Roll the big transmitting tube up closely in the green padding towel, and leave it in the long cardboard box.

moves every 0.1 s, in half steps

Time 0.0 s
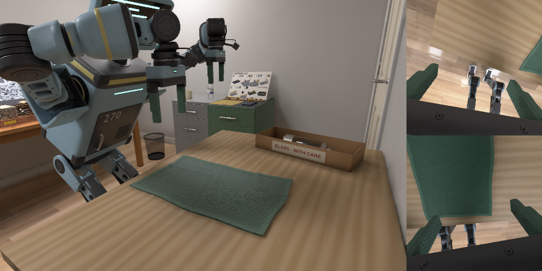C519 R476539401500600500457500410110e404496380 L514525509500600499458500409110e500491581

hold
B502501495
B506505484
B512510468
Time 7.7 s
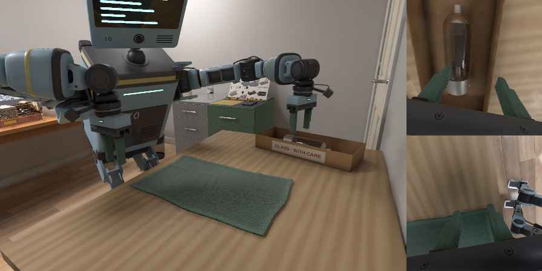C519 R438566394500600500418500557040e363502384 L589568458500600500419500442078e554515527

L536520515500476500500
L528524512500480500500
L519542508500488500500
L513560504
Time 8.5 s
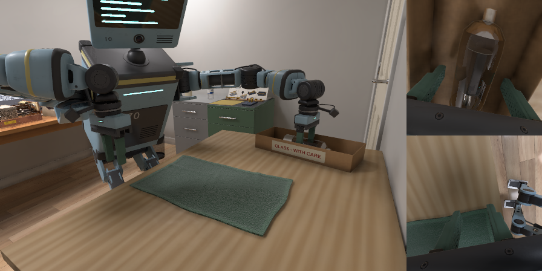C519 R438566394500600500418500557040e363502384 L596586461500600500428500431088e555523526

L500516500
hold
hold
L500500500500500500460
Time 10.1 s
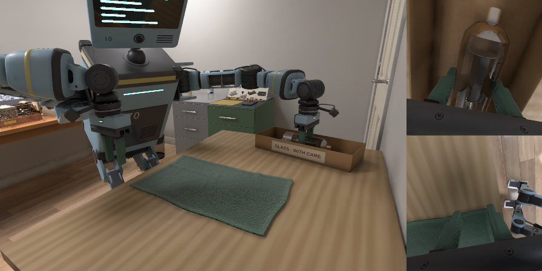C519 R438566394500600500418500557040e362502384 L596584461500600500428500431055e555523526

L498428498500504500500
L491424495500512500500
L479432491500520500500
Re500500500 L459450483500526500500e496472503
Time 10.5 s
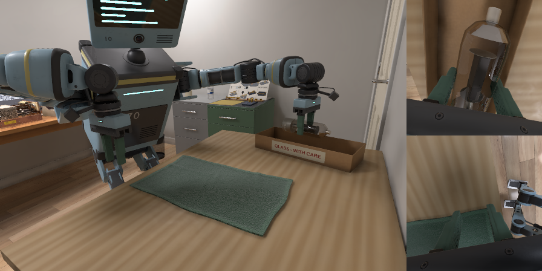C519 R438566394500600500418500557040e362502384 L592570460500600500421500439055e555517527

L438470474502528500500e498478498
L419486464502528500500e497488496
L406496458500530502500e497490490
L399500457500532502500
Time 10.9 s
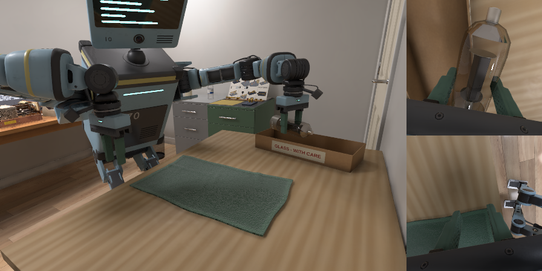C519 R438566394500600500418500557040e362502384 L575567452500600500410500457054e554514526

L397500457500532502500
L397500457500530500500
L399502457500530502500e490492467
L397502457500532502500
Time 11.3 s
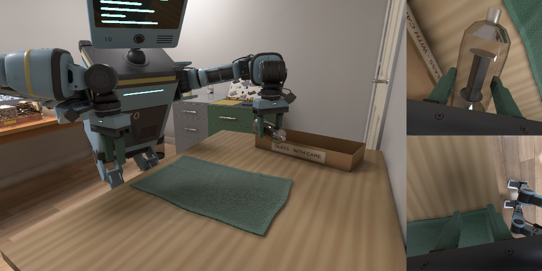C519 R438566394500600500418500557040e362502384 L553568443500600500402500479054e553513520

L399500457500530500500
L399500457498530500500
L399500457498530502500e479496446
L399502457500530502500e475494445
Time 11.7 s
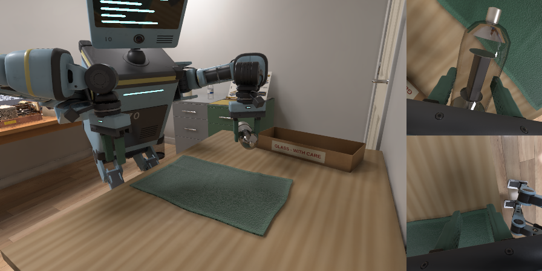C519 R438566394500600500418500557040e362502384 L531568434500600500400500502055e549512510

L399500457500532500500e470496439
L397500457500532500500e466498438
L399500457500530500500e459494435
L399500457500530500500e455494437
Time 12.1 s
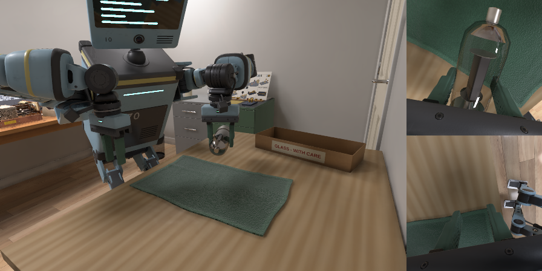C519 R438566394500600500418500557040e362502384 L510568424500600500403500525055e541511496

L402500459500530500500
L410508462500530500500
L421520466500530500500
L442538475500528502500
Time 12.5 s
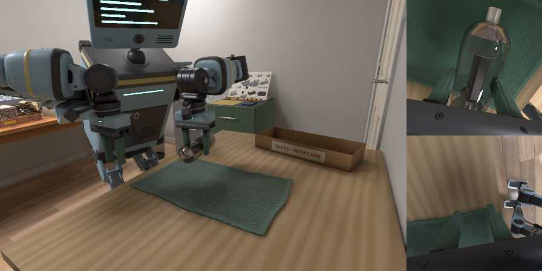C519 R438566393500600500418500557040e362502384 L491571417500600500411500546055e531513483

R500500500 L464552485498526502500e481526476
L483550494498520500500
L494540499500514500500
L498522500
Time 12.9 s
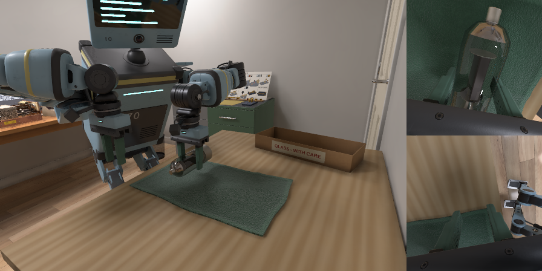C519 R438566393500600500418500557040e362502384 L488581415500600500418500557055e528518480

L500506500500502500500
hold
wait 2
L502510502
L502520502
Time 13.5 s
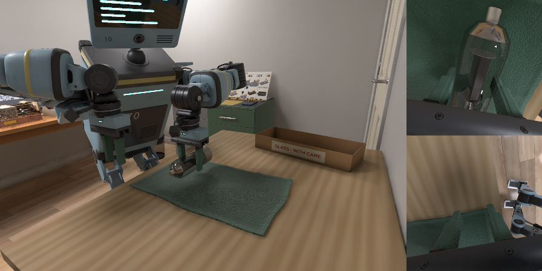C519 R438566393500600500418500557040e362502384 L488582415500600500418500558055e528519480

L502528502
L500528502
L500524502
L500514502
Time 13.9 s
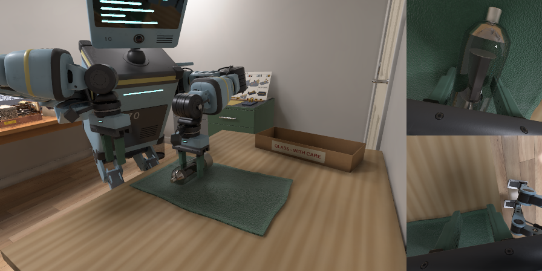C519 R438566393500600500418500557040e362502384 L488588416500600500418500557055e528522480

L500506500
hold
hold
L500502500500500500521
hold
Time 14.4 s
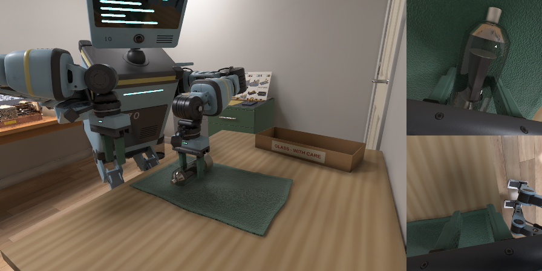C519 R438566393500600500418500557040e362502384 L488589416500600500418500557055e528523480

hold
hold
L500498500
L500486500
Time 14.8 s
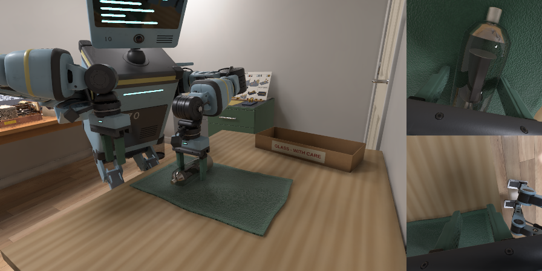C519 R438566393500600500418500557040e362502384 L488589416500600500418500557076e528523480

L500468500e500476502
L498446502
L497430508
L493438523
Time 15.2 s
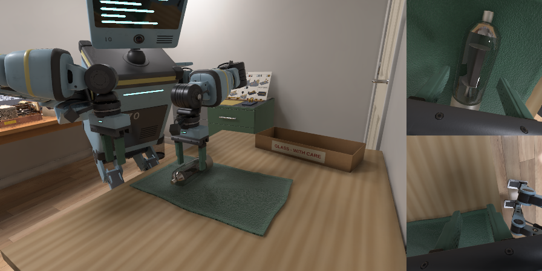C519 R438566393500600500418500557040e362502384 L488578416500600500418500558076e529517481

L487456542
R503506510 L480478565e524478529
R511512523 L473492584500500500464e529482535
R520522544 L470504593e529490535
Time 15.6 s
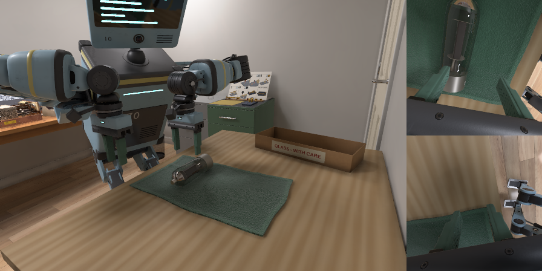C519 R439567396500600500418500557040e364502383 L484572429501600499418501558076e534512487

R528530559 L470510593502500502500e529496535
R531540566 L472514591e522500527
R531546563502500500500 L473522584e517502522
R522554547 L478538565
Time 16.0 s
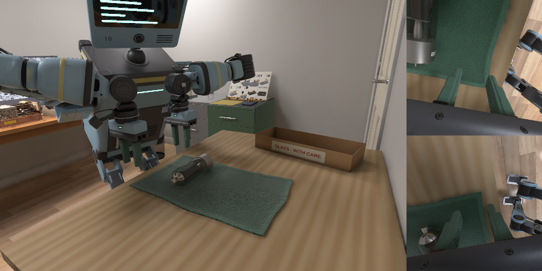C519 R445575409500600500418500557040e375502382 L478575448500600500418500558040e539511493

R514560530 L486550544
R508552515 L493548521
R503536506 L497540508
R500516500 L498522500
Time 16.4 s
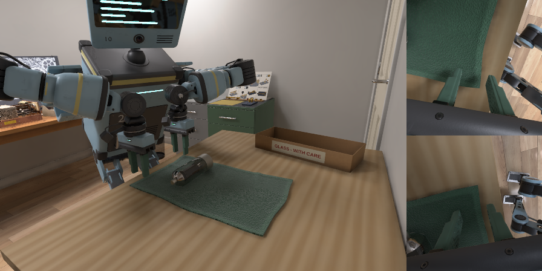C519 R447586413500600500418499557040e381507381 L476585454500600500418500557040e540517493

hold
hold
R500500500
R500502500
R502508498 L498508502
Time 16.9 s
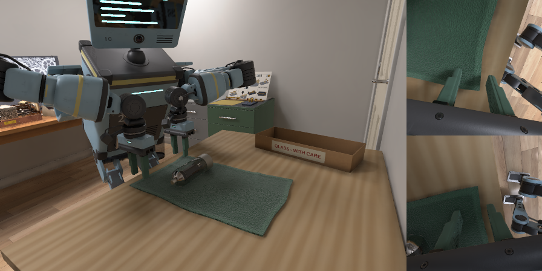C519 R447587413500600500418500557040e381508381 L476586454500600500418500558040e540517493

R504514497 L496516503
R504518497 L496522503
R502520498 L498522500
R502518500 L498520500
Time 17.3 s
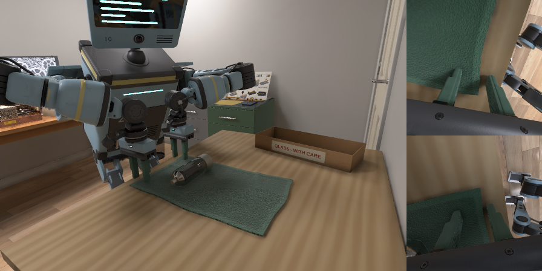C519 R448590412500600500418500557040e382510381 L475590455500600500418500558040e540520492

R500516500e506498501 L498516500
Re504496501
hold
hold
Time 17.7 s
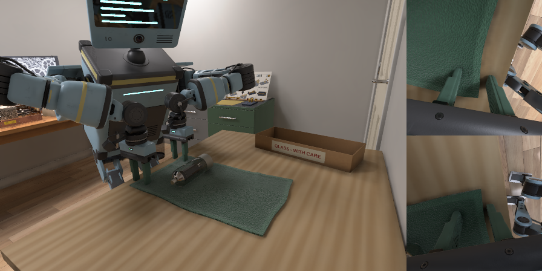C519 R448592412500600500418500557040e383510381 L475591455501600500418501557040e539520492

hold
R500508500
R500512500
hold
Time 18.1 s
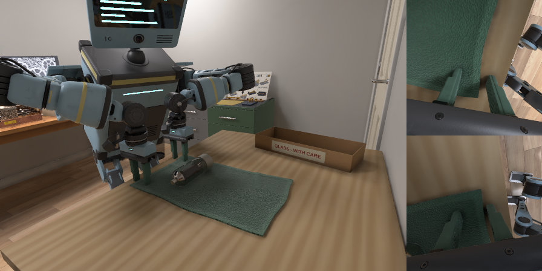C519 R448592412500600500418501557040e383510381 L475591455501600499418501557040e539520492

hold
R503508496500500502487 L504508497502500502487
R509506493500500502474 L509506495502500502474
R513506490 L511506492
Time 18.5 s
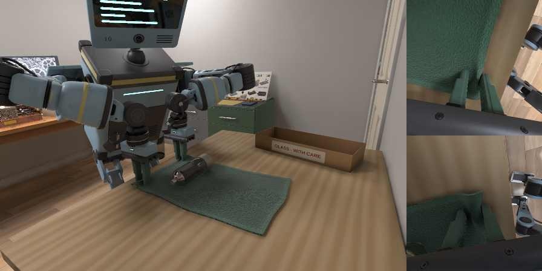C519 R450592411501600499418501558019e384510381 L476591454501600500418501557014e540520492

R509506493502500502490 L509506495500500502490
R507506493502500502493 L511506492500500502493
R511506492502500500492 L513506492502500502495
R507506495500500502495
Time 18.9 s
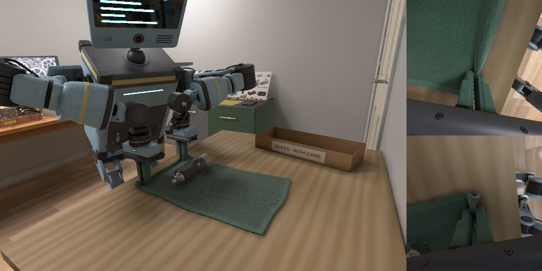C519 R451592410500600500418500558008e385510381 L478591452500600500418500557005e541521494

R503504496 L506504497
R503492496 L506492497
R507476493 L509476495500500500490
R509466493 L509466493e501472506
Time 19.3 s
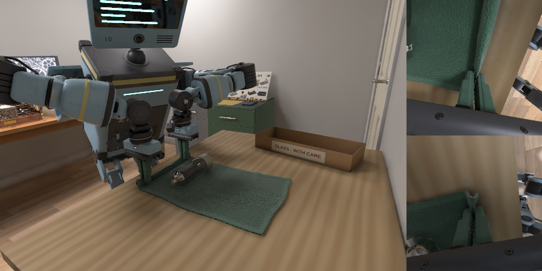C519 R452589409500600500418500558006e385509381 L480588451500600500418500557004e541519494

R509464495 L507464495
R506476497 L506478497
L504492497
hold
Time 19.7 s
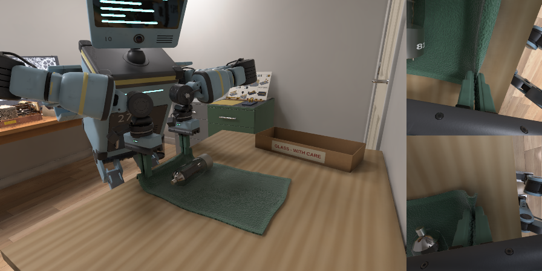C519 R453585408500600500418500558006e385507382 L481584451500600500418500557004e541516495

hold
R505490495 L506490497
R515476490 L513476490
R530456480 L529458478
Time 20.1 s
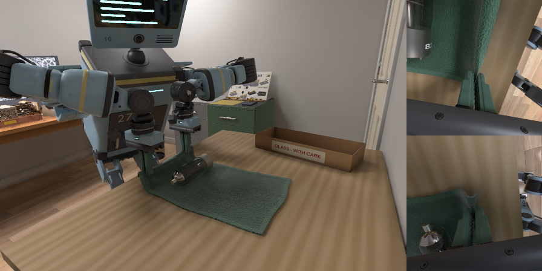C519 R455581407500600500418500558006e386506382 L482580449500600500418500557004e542515496

R544446468e521476509 L546446468
R561450458e536480511 L561450458
R572464452e548492512 L572464450
R578488447e560506512 L577486445
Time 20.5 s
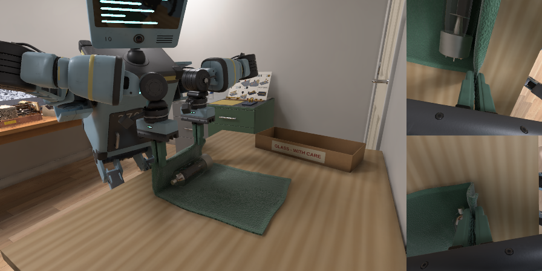C519 R469572398500600500418500558006e393503384 L496571440499600500418499557004e543511499

R579508445e566518513 L579506443
R578522447e567526515 L575522446
R570526452e563526518 L570526452
R552520463e544522514 L552520465498500498500
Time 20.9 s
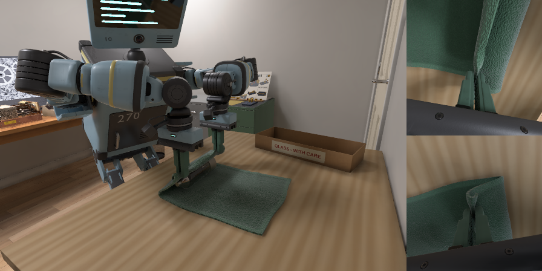C519 R484576387499600500418499558006e407507387 L512575429499600501418499557004e543514499

R531516478 L531516478
R515506490 L513508488
R505502495500500498500
hold
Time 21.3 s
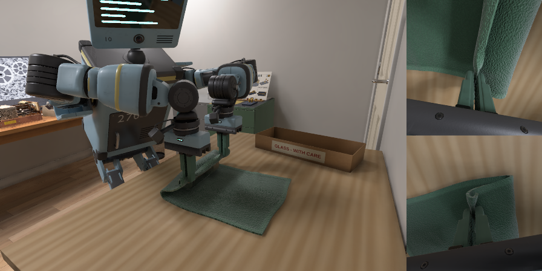C519 R487577385500600500418500557006e411510389 L514577427500600500418500557004e543516498

hold
hold
R500500500500500500518 L500500500500500500520
hold
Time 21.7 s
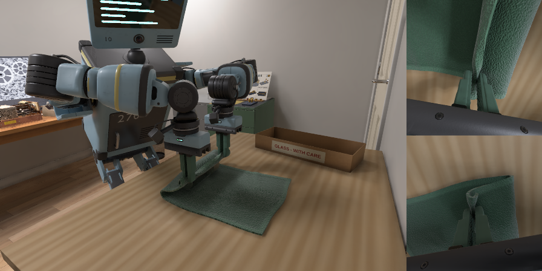C519 R487577385500600500418500557006e411510389 L514577427500600500418500557017e543516498

hold
hold
hold
hold
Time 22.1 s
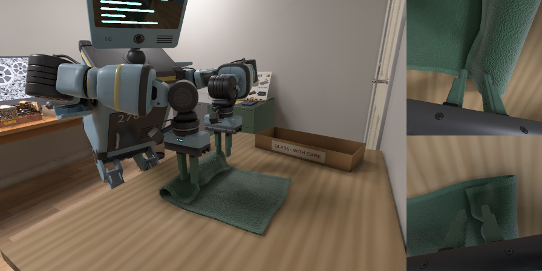C519 R487577385500600500418500557024e411510389 L514577427500600500418500557024e543516498

R500498500 L500498500
R500486500 L500486500
R498468500 L498472500
R488448504 L491458505
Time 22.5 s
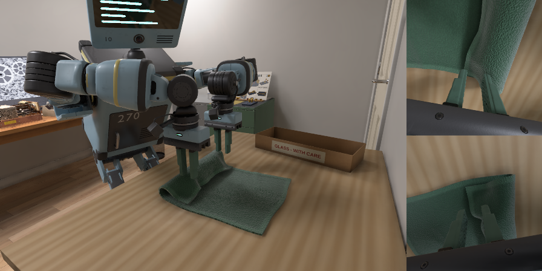C519 R487573385500600500418500557024e411508389 L514573427500600500418500557024e543515498

R473440506 L479454509
R447450509 L458466516e494474499
R423470512 L439486524e494480497
R405482515 L421498531e491486491
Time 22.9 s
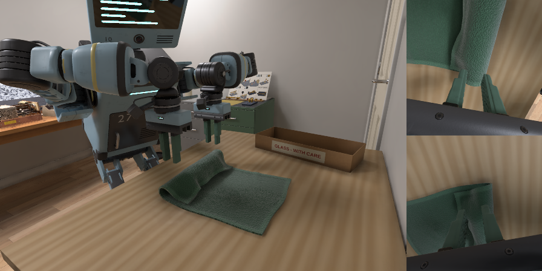C519 R474564387500600500418500557024e400502386 L504567431500600500418500557024e542510498

R397486518e401480483 L410504534
R394488520 L406506537
R392488520 L406506539
R391490518 L406506539
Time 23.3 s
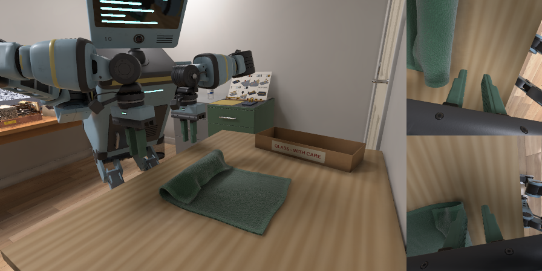C519 R452561391501600500418501557024e378500383 L484568439500600499418501557024e539508494

R391488518 L406506537
R391488518 L408506534502498500500e465486462
R391490518e395530512 L416506533
R391490518e395538518 L437504525
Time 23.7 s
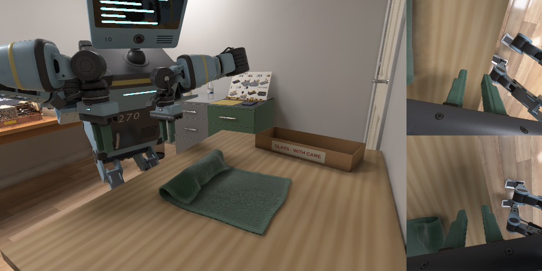C519 R429558396501600500418501557024e355503385 L465569447501600500418501557024e531506486

R393488518e398546524 L462502515
R395488518 L483500508
R401490517 L494500503
R425492514
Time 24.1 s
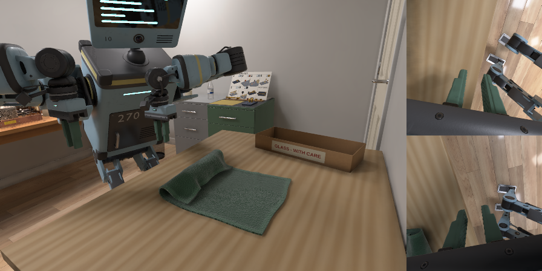C519 R409556399501600500418501557024e333512392 L462569448500600500418500557024e528505483

R453496508500500502500
R478498503
hold
hold
R500500498
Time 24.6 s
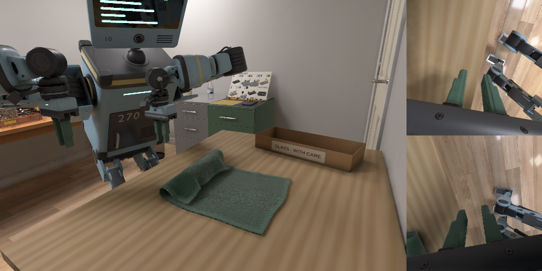C519 R403555401500600500418500557024e328515395 L462569448500600500418500557024e528505483

B501500500
B509499500
B523498499
B539497498
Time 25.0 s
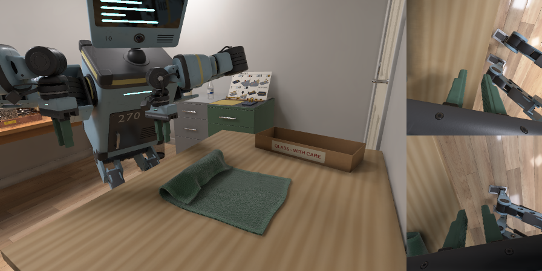C519 R404555399500600500418500557024e330515392 L463569447501600500418501557024e531505480

R505504493 B550496497
B554495497
B550495497
B540496498
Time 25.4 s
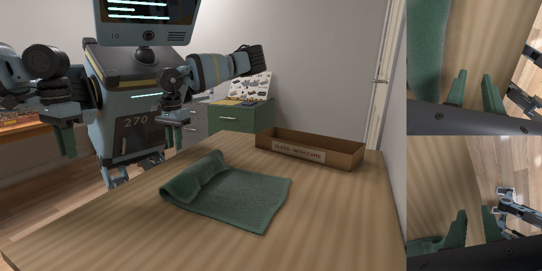C519 R415556381500600500419500558024e341515374 L475570428500600500418500557024e543505461

B525498498
hold
hold
hold
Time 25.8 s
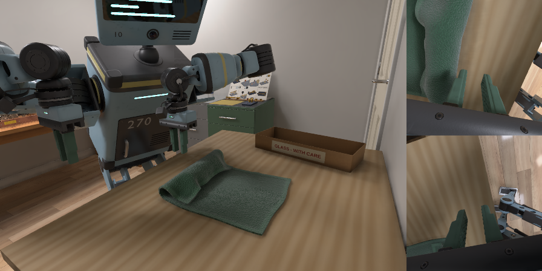C519 R420556374500600500419500559024e344515369 L479569420500600500418500558024e546505455

hold
hold
hold
hold
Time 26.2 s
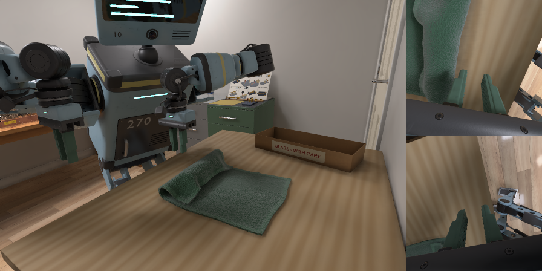C519 R420556374500600500419500559024e344515370 L479569421500600500418500558024e546505455

L502514502
L506532503
L506552503
L504562501
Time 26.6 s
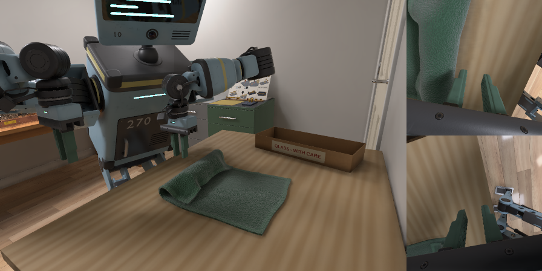C519 R420555374500600500419500559024e344515370 L480576421500600500418500558024e547509455

L511546492
L522520483
L540494470
L556478462e521490523
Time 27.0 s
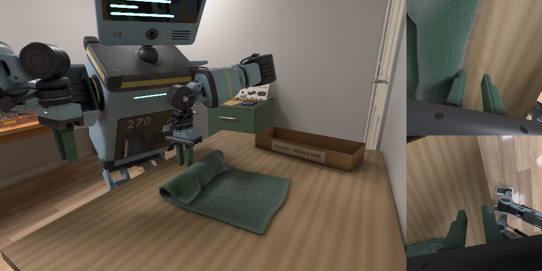C519 R419555374500600500419500559024e344515370 L484581418500600500418500558024e549513456

L567476455e522486525
L568484453
L570492450
L572500448
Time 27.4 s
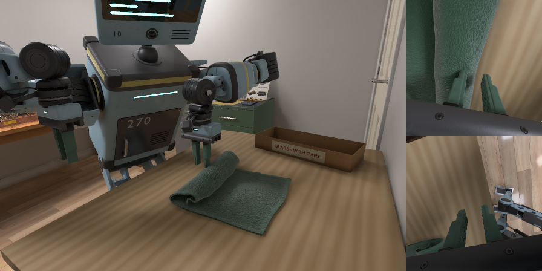C519 R419555374500600500419500559024e344515370 L497577409500600500418500558024e553511460

L574508448
L572512450500500500500e507510505
L564514453
L557512458
